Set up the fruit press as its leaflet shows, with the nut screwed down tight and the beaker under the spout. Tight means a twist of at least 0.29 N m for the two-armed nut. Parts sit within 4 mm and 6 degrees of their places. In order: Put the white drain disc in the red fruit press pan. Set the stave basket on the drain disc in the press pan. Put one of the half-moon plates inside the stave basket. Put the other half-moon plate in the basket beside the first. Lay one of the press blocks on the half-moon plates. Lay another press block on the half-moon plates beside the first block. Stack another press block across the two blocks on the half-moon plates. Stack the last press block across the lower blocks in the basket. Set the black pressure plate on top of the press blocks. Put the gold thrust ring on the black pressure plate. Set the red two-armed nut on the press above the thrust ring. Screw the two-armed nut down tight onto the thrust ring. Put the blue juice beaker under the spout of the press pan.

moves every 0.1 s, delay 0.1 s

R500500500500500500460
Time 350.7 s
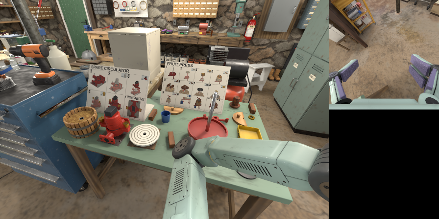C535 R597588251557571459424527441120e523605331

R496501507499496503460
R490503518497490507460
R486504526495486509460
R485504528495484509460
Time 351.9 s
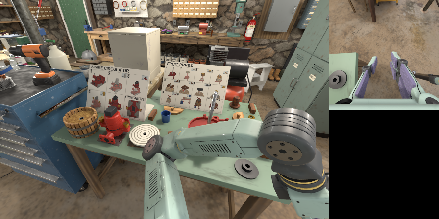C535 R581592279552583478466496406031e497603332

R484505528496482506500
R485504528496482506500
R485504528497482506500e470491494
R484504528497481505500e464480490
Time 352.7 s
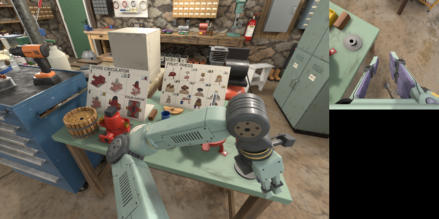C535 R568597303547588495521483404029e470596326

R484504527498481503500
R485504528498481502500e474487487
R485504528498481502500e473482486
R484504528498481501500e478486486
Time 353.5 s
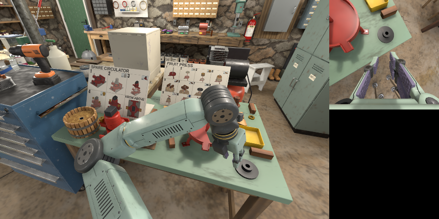C535 R555600326540591513568480430029e453590316

R484504528499481499500
R483505527499481499500
R482505526499480498500
R481505525499481498500
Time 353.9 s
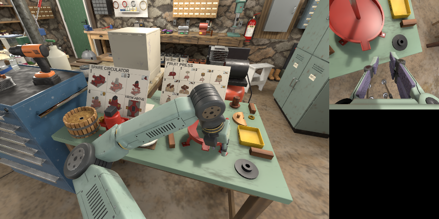C535 R548602338537590522585477453029e448590312

R479506523500481498500
R477506521500481497500
R476506518500481496500
R474507516500481496500
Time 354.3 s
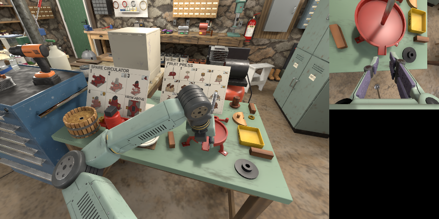C535 R539604347533589531594473478029e443592307

R473508513500481496500e487514482
R472508511501481495500
R471508509501482495500
R470508507501482495500
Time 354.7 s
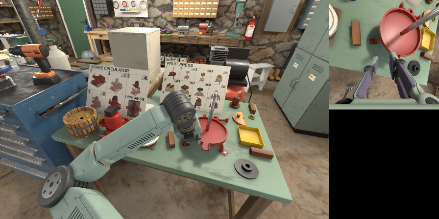C535 R528607353530587540594466504029e437597299

R469509504500482494500
R470509501501482493500
R469509501501481493500
R470508501501482493500
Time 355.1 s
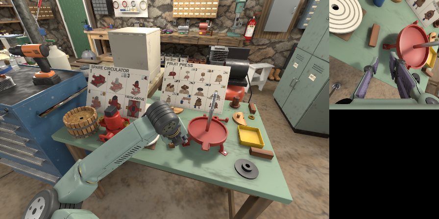C535 R515611354526584548586457528029e432605287

R470509501501483493500
R469509500502482492500
R470508500502483491500
R469508501502483491500
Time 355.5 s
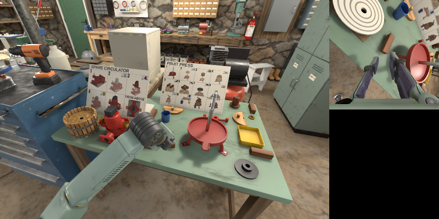C535 R502615354522580556571447547029e429614275

R469509501501483491500
R469509501502483491500
R470509500503484490500
R469509500503484490500
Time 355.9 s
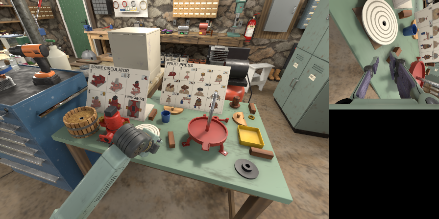C535 R489618355519575563550437560029e430624262

R470509500502484489500
R470508501502485489500
R472508501503486490500
R474507500503487491500
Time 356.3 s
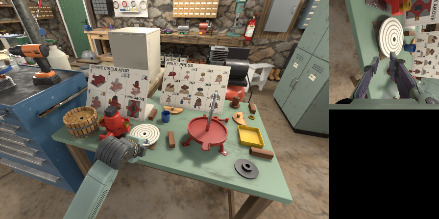C535 R476622355516570570525429566029e435635250

R483505500502491493500
R492502500
hold
hold
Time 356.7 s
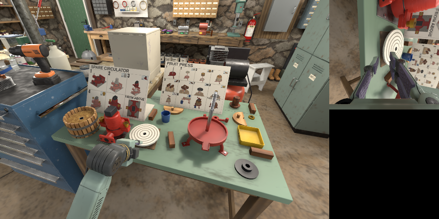C535 R470624355514567573512426566029e440641245

R500502502
R501509510
R502517519
R503521523
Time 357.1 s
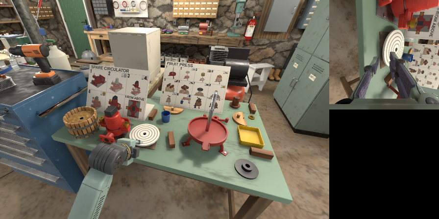C535 R471626358514567573512426566029e440642246

R503519522
R503512519
R502504514501500501472
R501500508
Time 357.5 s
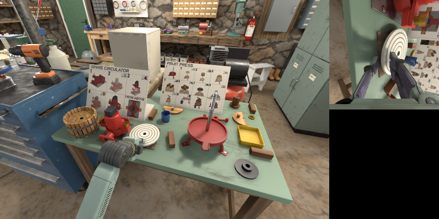C535 R472633366514567573512426566029e442644250

R501500503
R500501501
R500501501
hold
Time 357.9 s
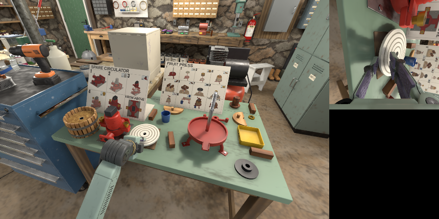C535 R472632368513567573513425565028e442643252

hold
hold
hold
hold
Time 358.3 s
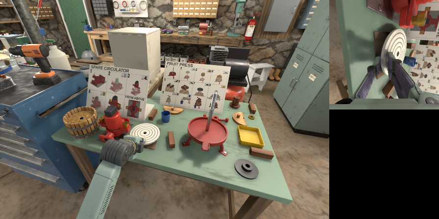C535 R472632368513566574513425565017e442644252

R500501500499500500500e508507505
Re515513509
R501501500499500500500e517515509
R502497499505501499500e519517499
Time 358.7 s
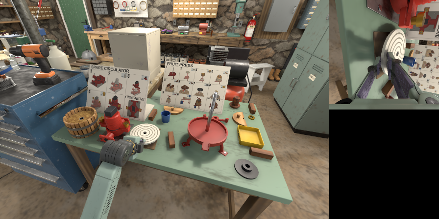C535 R472632368514566574512425564015e446647253

R504492499511503498500
R505487498515504497500
R506483498516505497500e532522487
R507476497516506497500e526517493
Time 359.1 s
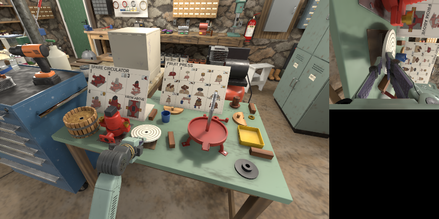C535 R473629367518553583511415552011e456656249

R509468497515508496500e510506497
R512461498508511497500e479486505
R515457499500514499500e454466516
R519451499497517500500e444453525
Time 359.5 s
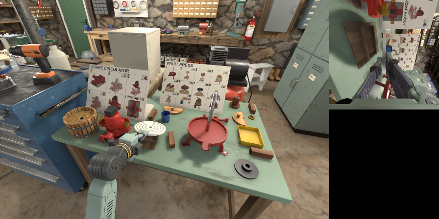C535 R477616366530536588511407534008e459658248

R521449498497518499500e452451528
R523445498499519498500e461451531
R523444498500519497500
R523444498501519495500
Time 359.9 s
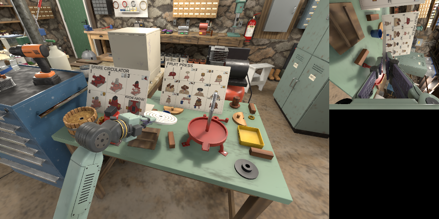C535 R487593366554540574521408534008e438637260

R523444498502519494500
R524447499503518494500
R527447500505518493500
R534456503506517492500
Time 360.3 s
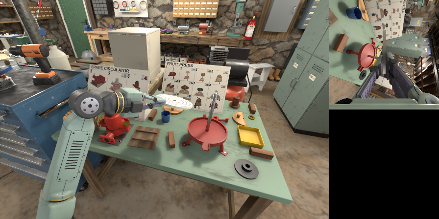C535 R497569365575534556523406526008e431620274

R541466507506516491500
R549484512507516489500
R551503515508515489500
R546515515508513489500
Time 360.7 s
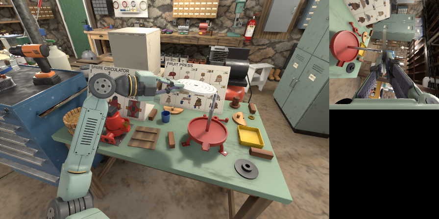C535 R515558368590519538515402513008e437615290

R540517513507510490500
R532515510506508491500
R525512508504506493500
R514507505502503496500
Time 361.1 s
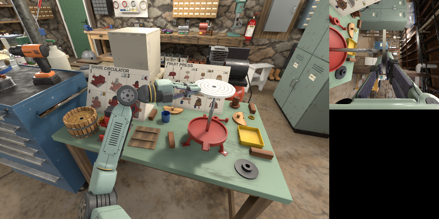C535 R530564373596503526503400502008e449626298

hold
hold
hold
hold
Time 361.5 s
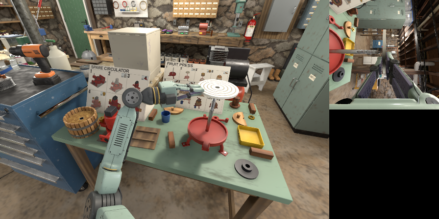C535 R533565374597501525501400501008e453629299

R499504501501500500500
R498508501501500501500
R498510500
R499509500
R500509500
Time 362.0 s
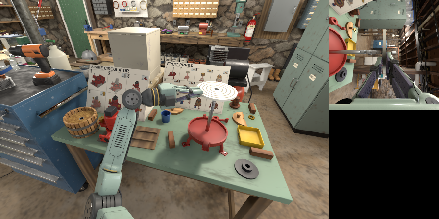C535 R532568374597502525502400500008e453630298

R500509500
R500506500
hold
hold
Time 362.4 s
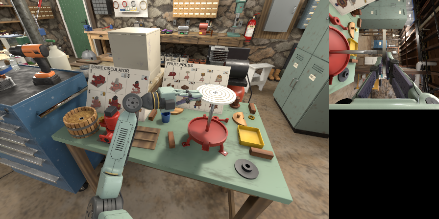C535 R532572374597502525502400500008e454632296

R500520500
R500540500500500500500
R500551500
R500549500
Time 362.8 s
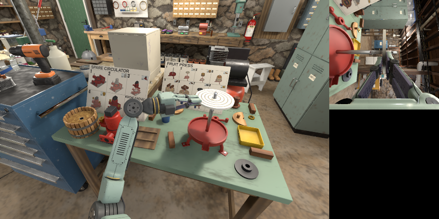C535 R532580374597502525502400500008e456638293

R499550499500500501500
R500549500
R500544500499500504500
R501538500498500507500
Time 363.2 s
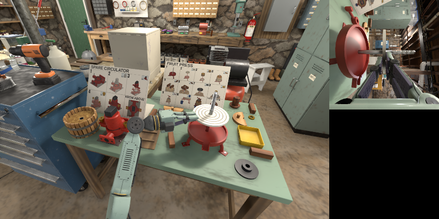C535 R532600374597502525502400500008e462649284

R500529500497500511500
R501522500496500512500
R500511500498500509500
hold
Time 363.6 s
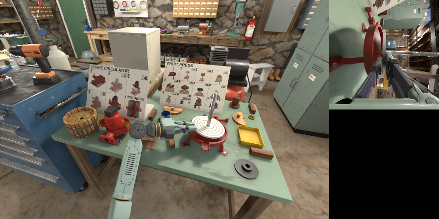C535 R532614374596516524516401504008e462650282

R500500500
hold
R500500500499500501510
R500499500498500504500
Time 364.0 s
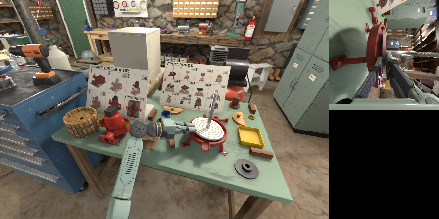C535 R532615374595519524519402504008e461649283

R500497500498500507500
R499497500498500509500
R499498500498500509500
R497497499499500506500
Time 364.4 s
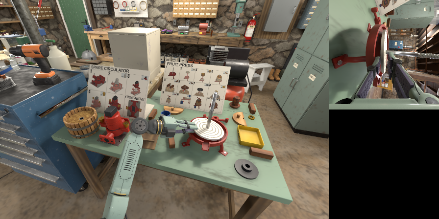C535 R532614374593528524527404507018e458645285

R495498498
R492498498
R491496498499501501500
R484485498499500502500
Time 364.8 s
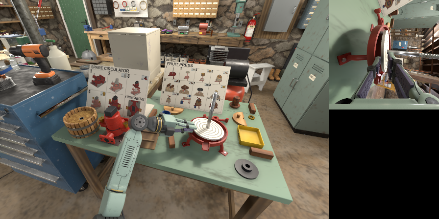C535 R530613374592533524532405508018e455643286

R475475499499499504500
R464474504497498510500
R456478510495498516500
R452482514495497518500
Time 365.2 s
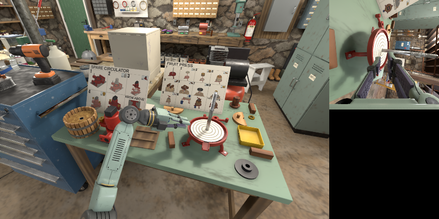C535 R520605374588540524539408511018e448634289

R451485515495496518500
R450487516495496519500
R451487516495496519500
R455489514496496518500
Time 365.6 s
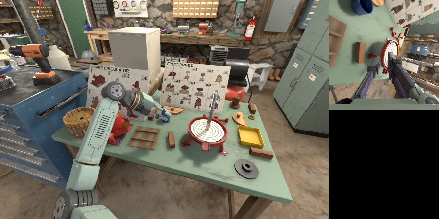C535 R499598380573564524561423520018e438612294

R459490513496496516500
R467492511497496513500e499470509
R475494509498497510500
R486497505
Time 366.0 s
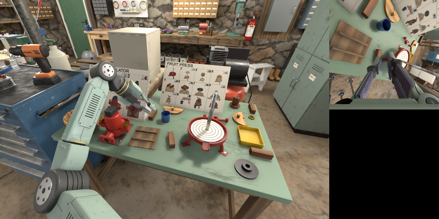C535 R482594385556580523575439527018e436595298

hold
R500501500500500501500
hold
hold
